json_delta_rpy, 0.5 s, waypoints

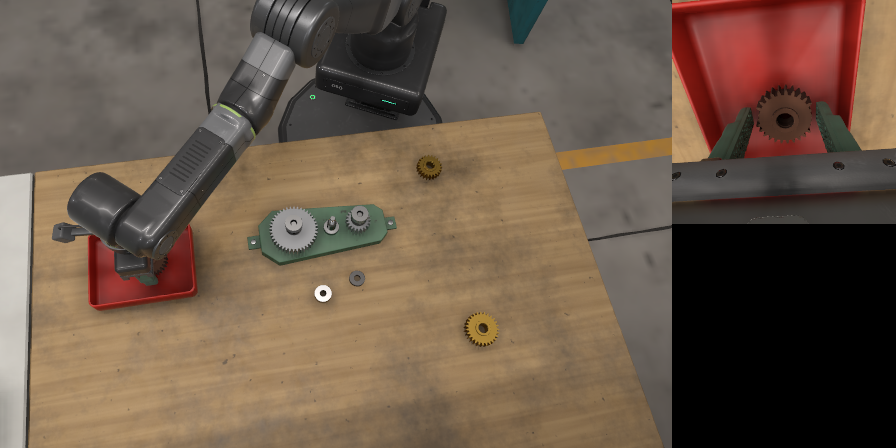R 745 -248 20, 0 0 -100, -89 -45 0, 63. Base. Camera 952 85 929, -38 -5 -92, -29 96 7

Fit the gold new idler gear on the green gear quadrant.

{"arm": {"position": {"x": 3.8, "y": 22.0, "z": 50.0}, "rotation": {"roll": -0.2, "pitch": -0.1, "yaw": 0.6}}, "base": {"forward": 0.0, "left": -0.2, "turn_left": 0.0}}
